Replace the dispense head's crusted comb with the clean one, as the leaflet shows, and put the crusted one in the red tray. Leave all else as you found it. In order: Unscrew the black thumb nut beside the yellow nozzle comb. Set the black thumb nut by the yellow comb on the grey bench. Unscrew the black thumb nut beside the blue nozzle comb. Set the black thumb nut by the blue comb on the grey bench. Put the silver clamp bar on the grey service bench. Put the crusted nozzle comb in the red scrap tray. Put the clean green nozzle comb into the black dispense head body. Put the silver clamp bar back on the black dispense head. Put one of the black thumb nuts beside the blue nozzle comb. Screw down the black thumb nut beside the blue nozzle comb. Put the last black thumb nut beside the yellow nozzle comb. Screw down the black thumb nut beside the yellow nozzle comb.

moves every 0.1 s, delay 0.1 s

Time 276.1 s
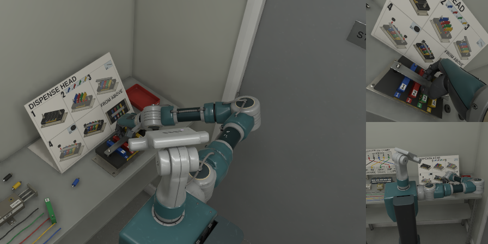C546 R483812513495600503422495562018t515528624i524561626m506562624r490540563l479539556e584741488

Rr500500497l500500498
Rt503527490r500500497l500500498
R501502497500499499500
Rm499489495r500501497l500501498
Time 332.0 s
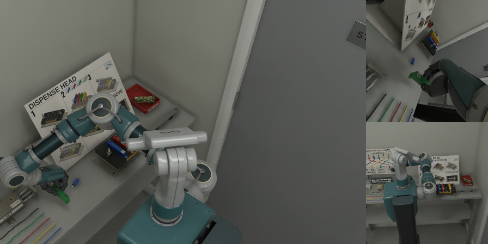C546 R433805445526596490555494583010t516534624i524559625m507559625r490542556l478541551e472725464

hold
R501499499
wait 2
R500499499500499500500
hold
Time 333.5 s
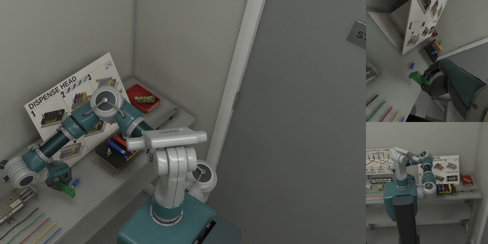C546 R437803449528596496537493593010t516534624i524559625m507559625r490542556l478541551e476720467

R513495512501480499500
R513495512501480499500
R514495511500480500500
R514495511500480500500t502526490r500501499
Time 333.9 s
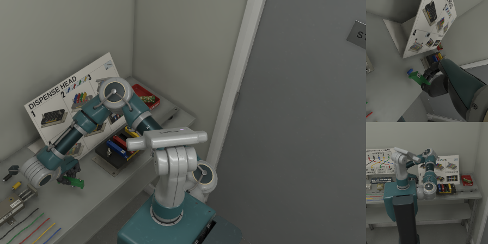C546 R443802455529596505508492599010t516534624i524559625m507559625r490542556l478541551e482715472

R514495512501480499500e519486512
R513495512501480499500e519486511
R514495511501481499500e521488512
R514495511501481500500e524489514
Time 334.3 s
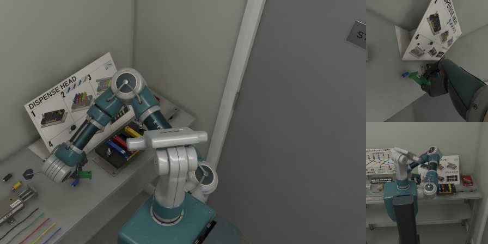C546 R448800461527595513480492598010t515534624i524559625m507559625r490543556l478541551e491709477

R514495512501480500500e526490514
R514495512501480500500e530495518
R514495512501480499500e535505523
R514495512501480499500e541515528
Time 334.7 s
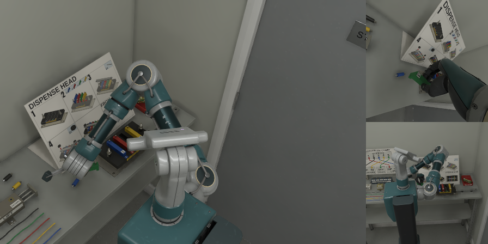C546 R454798467523595521453491588010t515534624i524559625m507559625r490543556l478541551e503707484

R514496512500480500500e546521528
R514497513500480500500e550523526
R513497514501480500500e553525523
R512498514501480500500e556527519
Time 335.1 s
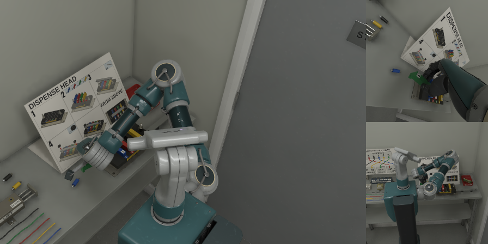C546 R459796473516595527430492571010t515534624i524559625m507559625r490543556l478541551e522716495

R512499515501481500500e558525514
R512499515501480500500e559524508
R512499515501480500500e559521503
R512500516501480499500e559519499
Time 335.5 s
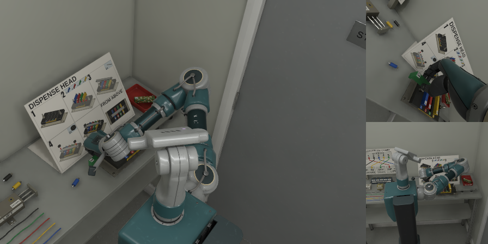C546 R463796480509595531413492549010t515534624i524559625m507559625r490543556l478541551e545726499

R512500516501480499500e557522494
R512499516501480500500
R512499516501480500500
R512500516501480500500
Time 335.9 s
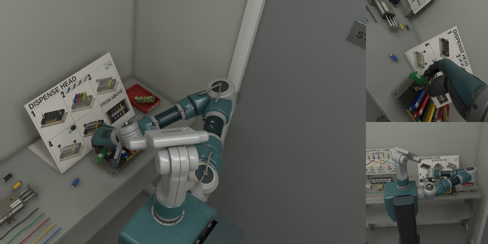C546 R468797487500594534403493522010t515534624i524559625m507559625r490543556l478541551e567733496

R512500516500480499500
R512500516500480499500
R511500517501480500500
R511500517501480500500
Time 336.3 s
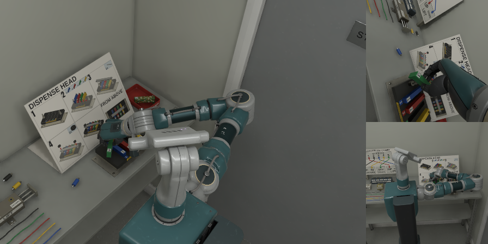C546 R472797494492594533400494494010t515534624i524559625m507559625r490543556l478541551e581738490

R512500517501480499500
R512499516501479499500
R511500516501479500500
R511500516501480500500
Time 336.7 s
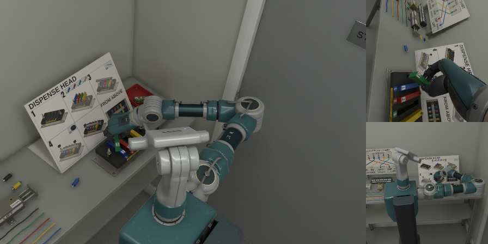C546 R477797501484594530406494466010t515534624i524559625m507559625r490543556l478541551e587740486

R511500516501480499500
R512499516501479499500
R511500516501479499500
R511500516501480500500
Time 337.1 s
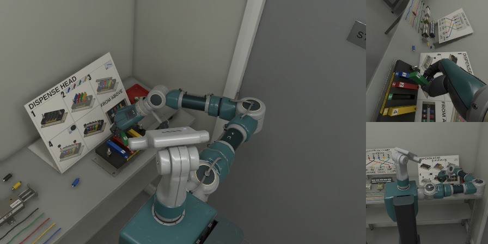C546 R481797509476594525419495441010t515534624i524559625m507559625r490543556l478541551e586740487

R511500516501480499500
R511504515501481499500
R509509513500484499500
R505514507500490500500
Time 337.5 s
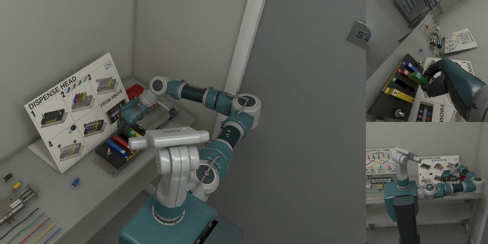C546 R485799515471594518437496422010t515534624i524559625m507559625r490543556l478541551e582738489

R502514502500495500500
R501509499
hold
hold
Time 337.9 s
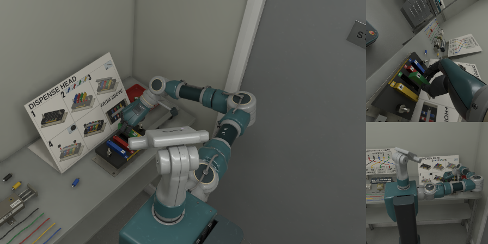C546 R486803516471594517441496419010t515534624i524559625m507559625r490543556l478541551e580738490

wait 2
R501506498501500500500
R502513498502500501500
R503515498
R503512498
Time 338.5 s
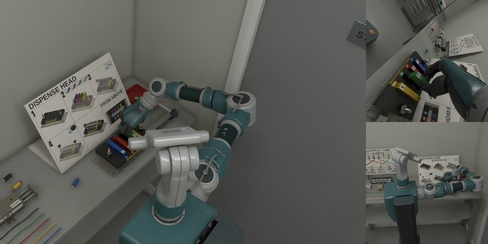C546 R486807516470594518441497419010t515534624i524559625m507559625r490543556l478541551e580739490

R502506499
hold
hold
R500499498
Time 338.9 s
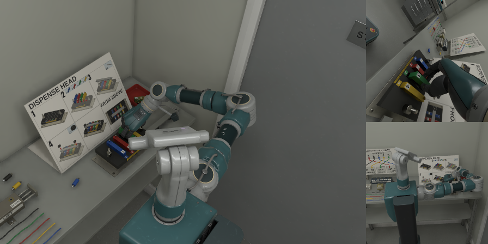C546 R487809516470594518441497419010t515534624i524559625m507559625r490543556l478541551e580739490

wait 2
R500501498500501501500
R499503499500501502500
R499503498
R499502497
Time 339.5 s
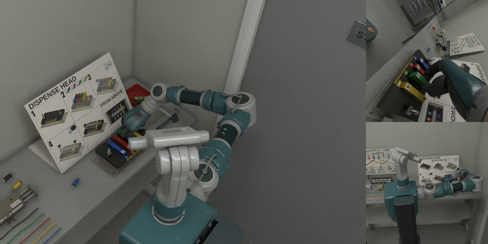C546 R486811516468593518440495420010t515534624i524559625m507559625r490543556l478541551e580739490

R501501498
R502500501
R502500500
R500501498
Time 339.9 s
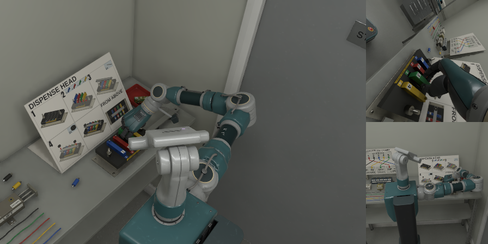C546 R486811516468593518440495420010t515534624i524559625m507559625r490543556l478541551e580739490

R501501496
R502501496
R504500496
R504500496
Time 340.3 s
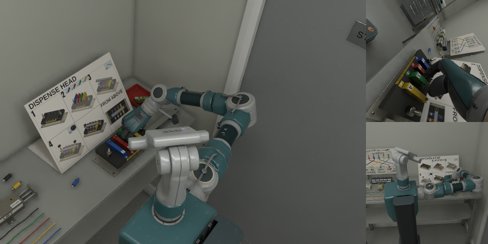C546 R487812515468593518440495420010t515534624i524559625m507559625r490543556l478541551e581739490

R503501498
R502502499499500499500
R500502498499500498500
R499502496499500498500
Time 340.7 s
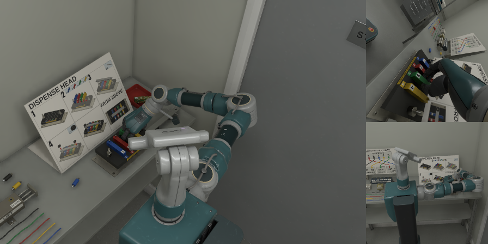C546 R487813515469593518440495420010t515534624i524559625m507559625r490543556l478541551e580739490

R499502497499500498500
R500502498498500498500
R500504499498500497500
R500505499498499497500
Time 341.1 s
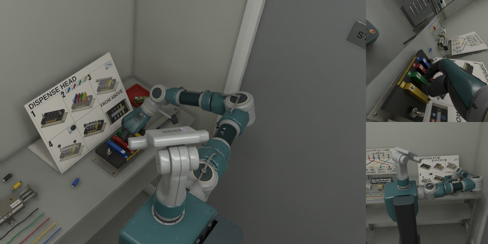C546 R487814516472595516440495420010t515534624i524559625m507559625r490543556l478541551e578739491

R500504499
R500502499
hold
hold
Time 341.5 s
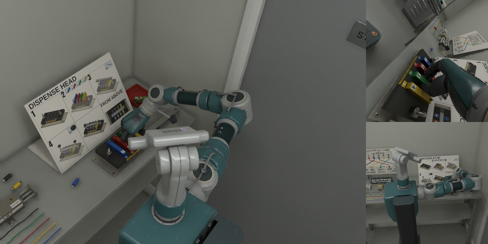C546 R487815516473595515440495420010t515534624i524559625m507559625r490543556l478541551e577739492

hold
Rt501514496i499494498m499493498
Rt499500500i500499500m500499500
Rt500499500i500501500m500501500
Rt500499500i500502500m500502500
Rt500499500i500502500m500503500
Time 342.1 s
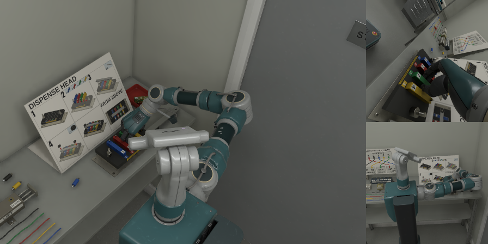C546 R487815516473595514440495420014t515531625i524560625m507560625r490543556l478541551e577739492

Rt500498500i500503500m500503500
Rt500496500i500505500m500506500r500498504l500500502
Rt500496499i500506500m500507500r500499503l500499503
Rt500496499i500506500r500498507l501498506
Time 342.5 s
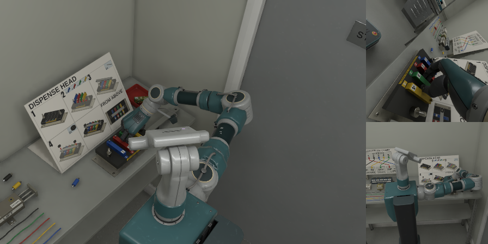C546 R487815516473595514440495420017t515531624i524563625m506562624r490542558l478541552e577739492

Rt500495500i500506501m500506501
Rr500500504l500500503
Rt500494501i501506501m500505502r500500502l500500502
Rt500493502i501506501r500500502l500500502
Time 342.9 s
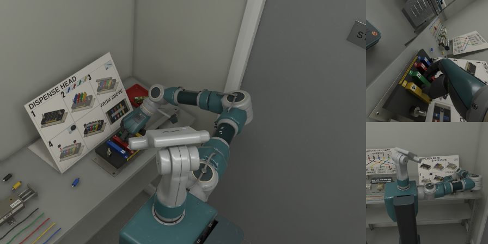C546 R487815516473595514440495420018t515531623i523564625m506565624r490541565l479539559e577739492

hold
R499498498t500492502i501507501m501505502
R499493498
R500491498t500492501
R500494498i501506502m500501501
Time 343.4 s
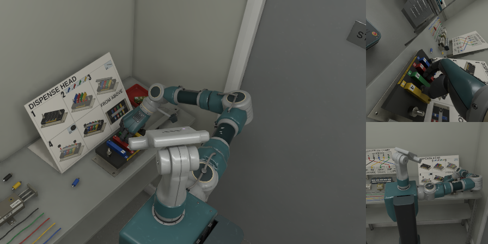C546 R487813516473595514441495420026t515527625i524567625m507569626r490541565l479539559e577739492

Rm499497500
Rt500497501i500503501m499496499
Rt500498501i500502501
Rt501499500i500502500
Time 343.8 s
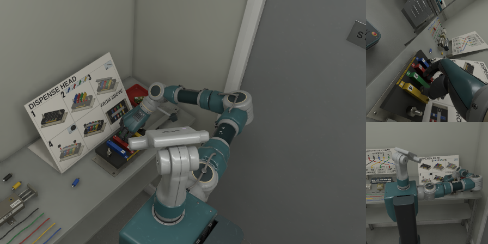C546 R487812516473595515440495420027t515525625i524568626m506566625r490541565l479539559e577738492

Ri500501500
R500493498t501493500i500507500m500506500
R500481498i500508500
R503472501499504500500t500496500i500505499
R507471506498510500500t499501500i500498499
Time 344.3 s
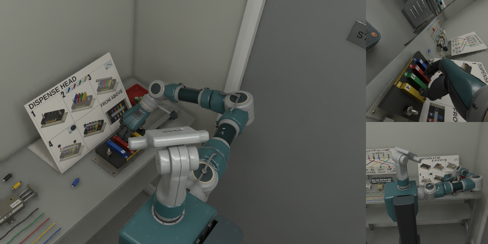C546 R487806516474595514439495421039t516519625i524575626m506571625r490541565l479539559e579738491

R511478511497515500500
R513489514496518500500t500502500
R514497515495519499500
R514500516496520499500i500499500
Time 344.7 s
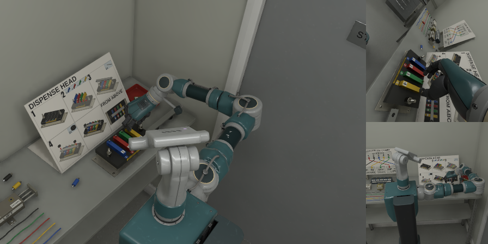C546 R492801522478596515422492438035t515521625i524572625m506572626r490541565l479539559e586740487

R514499515496520499500
R514498515496520500500
R514499515496519500500
R514500515496519500500
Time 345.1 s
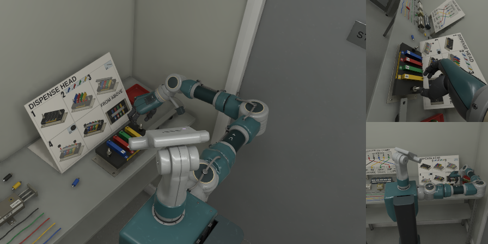C546 R498801529483597515408489463035t515522625i524571625m506572626r490541565l479539559e590741484

R514499516496520499500
R514498516496520499500
R514499515496520499500
R514500515496520500500
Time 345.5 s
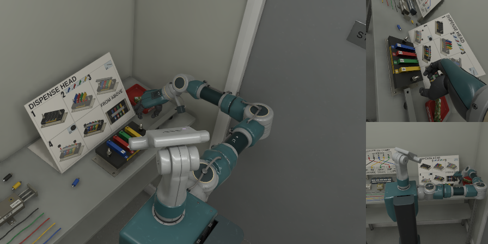C546 R504801536488598513401489491035t515522625i524571625m506572626r490541565l479539559e594742481

R514499515496520500500
R514499516496520500500
R514499516496520499500
R514499515495519499500
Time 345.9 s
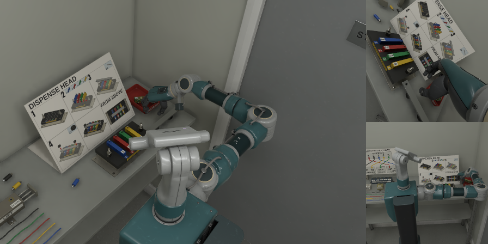C546 R510801543492599510403490520035t515522625i524571625m506572626r490541565l479539559e596742479

R514499515495519499500
R514499516496520500500e502503497
R515500516496520500500
R514503515496520499500
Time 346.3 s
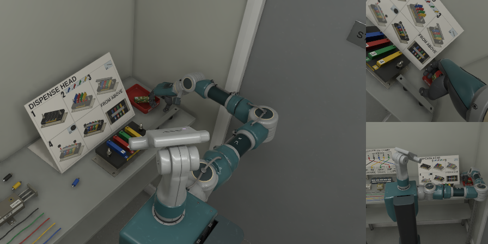C546 R516801550494600505412492547035t515522625i524571625m506572626r490541565l479539559e597742479

R512514513496517499500
R508529509498512499500
R505535505499507500500
R502528501500503500500
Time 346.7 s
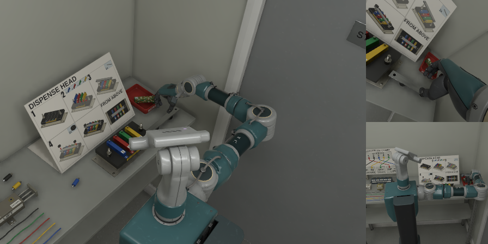C546 R520811554496600501422496562035t515522625i524571625m506572626r490541565l479539559e595741480

R500515499
R500506497
hold
hold
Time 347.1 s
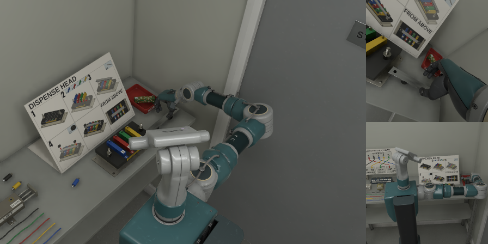C546 R520815555496600502422495563035t515522625i524571625m506572626r490541565l479539559e594741481

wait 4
R499498498
hold
hold
hold
R500506497
R499514497
R499521498500499500500
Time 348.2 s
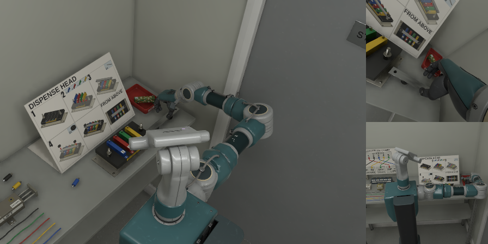C546 R520817554496600502422496563035t515522625i524571625m506572626r490541565l479539559e593741482

R498521498
R499518498501499500500
R499511498
R500505497
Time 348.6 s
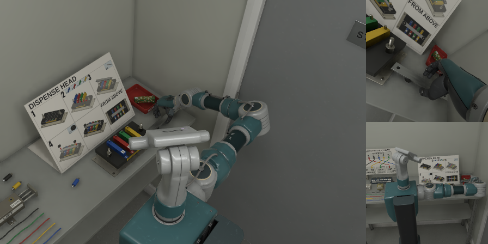C546 R519825554496600502421495562035t515522625i524571625m506572626r490541565l479539559e590741484

R500501497500500500500
hold
hold
hold
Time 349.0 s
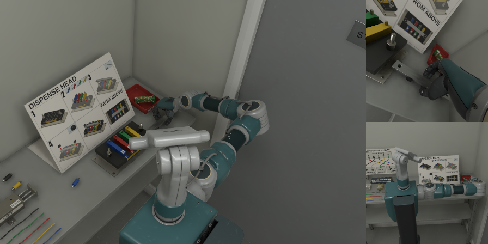C546 R519826554496600502421495562035t515522625i524571625m506572626r490541565l479539559e590741484

Rt500506500i500496500m500495500
hold
Rt500506500i500495500m500495500
Rt500506500i500495500m500494500
Rt500503500i500495500m500495500
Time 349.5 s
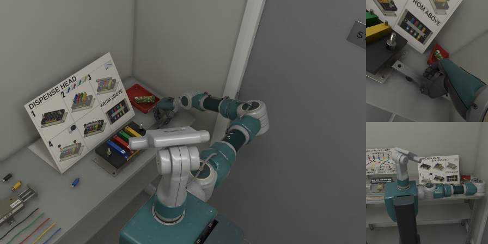C546 R519826554496600502421495562022t515528625i524566625m506565626r490541565l479539559e590741484

Rt500500499i500498500m500499499
Rt500511497i499496499m500496498l500500499
Rt502522493i499493497m500492496r500500497l500500497
Rt503528490i498489496m500488495l501500497
Rr500500497
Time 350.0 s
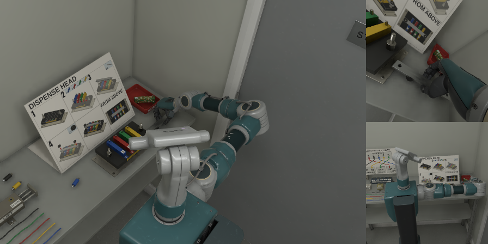C546 R519826554496600502421495562018t515531624i524565625m507564625r490541563l479539557e590741484

Rt502525491i498488496m499487495r500500497l501501498
Rl500500498
Rr500500497l500500498
Rl500500498
Rr499501497l500501498
hold
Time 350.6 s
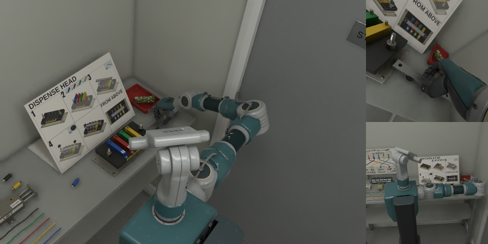C546 R519826554496600502421495562018t515531624i523564625m506564625r491541559l479540553e590741484

hold
Rr500501498l500501498
R500494498
R500487498
R499483498
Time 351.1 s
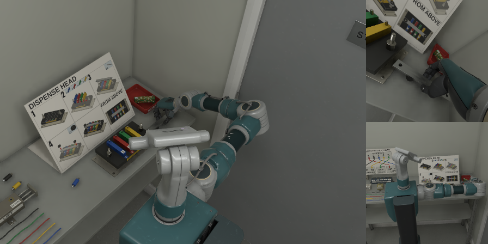C546 R519825554496600502421495562018t515531624i523564625m506564625r490542556l478542551e590741484

R499484497
R500489498
R500494498
hold
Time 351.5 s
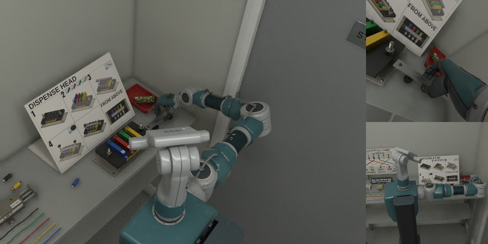C546 R519820554496600502421495562018t515531624i523564625m506564625r490542556l478542551e592741483

hold
hold
hold
R500487498
R500475497
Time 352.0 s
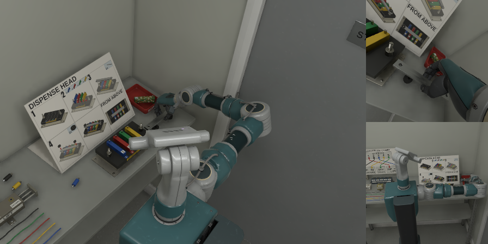C546 R519820554496600502421495562018t515531624i523564625m506564625r490542556l478542551e592741483

R498461495
R494454491e509505491
R484459480e507503495
R474472469e504502496
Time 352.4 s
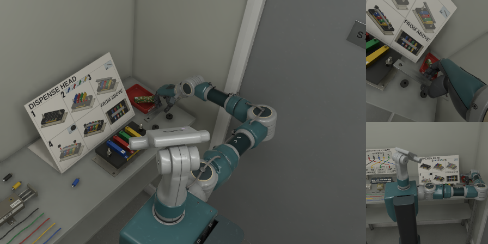C546 R516803551495600502422495562018t515531624i523564625m506564625r490542556l478542551e597742479

R468487461499499499500
R465494459
R464499457
R464499457499500500500
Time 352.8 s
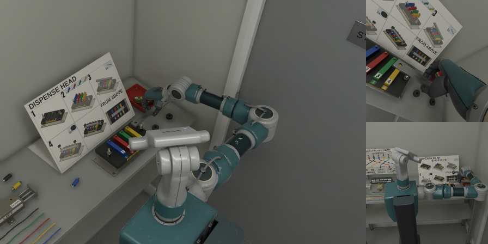C546 R502799535496600502421496561018t515531624i523564625m506564625r490542556l478542551e596741480

R464499457
R465500459
R469503463
R474507469499500501500
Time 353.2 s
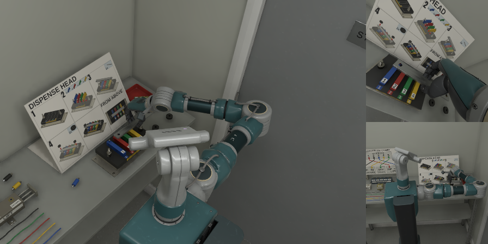C546 R488800519496600501421496561018t515531624i523564625m506564625r490542556l478542551e590740484

R484510480
R494512490
R499508496
hold
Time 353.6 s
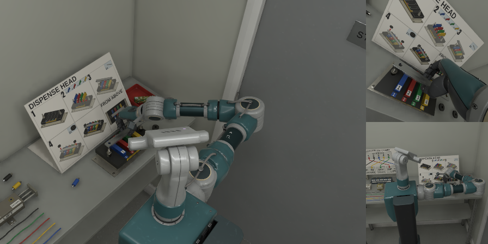C546 R484804514495600500421496562018t515531624i523564625m506564625r490542556l478542551e586740487

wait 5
R501499499
hold
hold
R500500499
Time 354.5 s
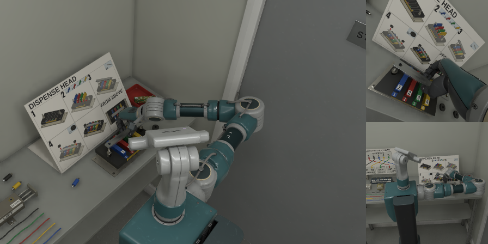C546 R484804514495600500421496561018t515531624i523564625m506564625r490542556l478542551e586740486

hold
hold
R500502498
R500506498
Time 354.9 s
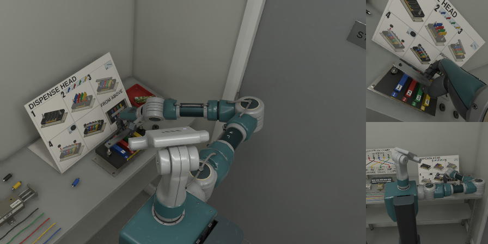C546 R484805514495600500421496561018t515531624i523564625m506564625r490542556l478542551e586740487

R500508499
R499506499
R500503498
R500503498500500499500
